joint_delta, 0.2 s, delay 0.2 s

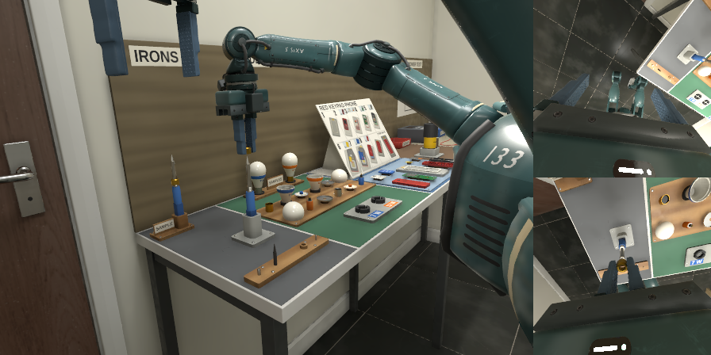R joints 126 23 -113 64 -58 98 -123, 538 -170 212, 0 0 -100, -34 -94 0, 18. L joints 150 10 -139 52 -27 108 -154, 471 156 364, 0 0 -100, 0 -100 0, 110. Torso joints 246. Base. Camera 205 471 331, 40 -88 -25, -92 -40 -6

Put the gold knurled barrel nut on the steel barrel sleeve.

R490508498522494482511482 B500500500
